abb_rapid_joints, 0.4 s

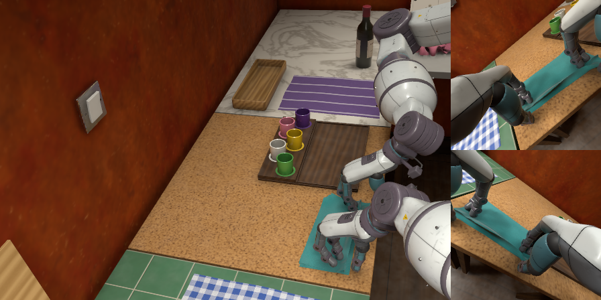R joints 89 31 -98 124 -156 94 -77, 553 17 22, 1 1 -100, 99 -13 1, 24, tips 21 25 155, 34 68 155, 9 72 155. L joints 83 64 -87 124 33 -53 58, 600 201 22, 2 -1 -100, -95 33 -2, 26, tips 20 -21 156, 34 -64 155, 9 -71 155. Torso joints 472. Camera 625 1017 916, 21 -79 -58, -98 -18 -10
T_ROB_R: MoveAbsJ [89.0,31.4,-97.6,124.4,-155.8,93.9,-76.8], vmax, fine, tool0;
T_ROB_R: g_MoveTo 24.3;
T_ROB_R: Set_thumb [20.7,25.0,154.9];
T_ROB_R: Set_index [34.0,67.6,155.0];
T_ROB_R: Set_middle [8.6,71.7,154.6];
T_ROB_L: MoveAbsJ [82.8,63.8,-86.8,123.9,32.5,-52.5,57.7], vmax, fine, tool0;
T_ROB_L: g_MoveTo 26.0;
T_ROB_L: Set_thumb [19.5,-21.2,155.5];
T_ROB_L: Set_index [34.1,-64.5,155.4];
T_ROB_L: Set_middle [9.1,-70.6,154.9];
Set_torso [471.7];

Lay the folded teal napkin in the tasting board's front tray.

T_ROB_R: MoveAbsJ [89.1,31.5,-98.0,123.2,-156.8,93.1,-77.1], vmax, fine, tool0;
T_ROB_R: g_MoveTo 0.0;
T_ROB_R: Set_thumb [21.7,44.3,153.4];
T_ROB_R: Set_index [33.2,60.4,154.2];
T_ROB_R: Set_middle [8.6,63.7,154.7];
T_ROB_L: MoveAbsJ [82.1,63.0,-86.5,122.5,30.6,-51.4,58.4], vmax, fine, tool0;
T_ROB_L: g_MoveTo 0.6;
T_ROB_L: Set_thumb [20.9,-45.2,153.6];
T_ROB_L: Set_index [34.1,-60.5,154.5];
T_ROB_L: Set_middle [9.1,-61.0,155.0];
